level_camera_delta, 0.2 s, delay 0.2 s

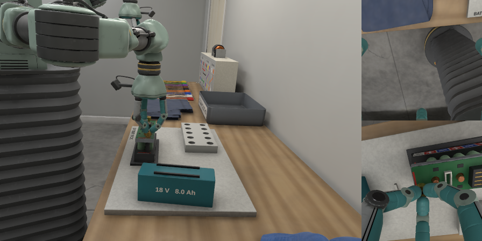R -76 258 726, 1 100 0, 59 0 81, 6, tips 0 -9 145, 11 4 145, -9 7 146. L -212 48 1219, 0 100 0, 47 0 -88, 142, tips 0 82 147, 71 -41 147, -71 -41 147. Base. Camera 379, 2 30 95, 100 -6 0

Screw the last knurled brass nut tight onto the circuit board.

R500497499500464501509t500492501i504504500m494501500 L501500500500500500500 B500500500
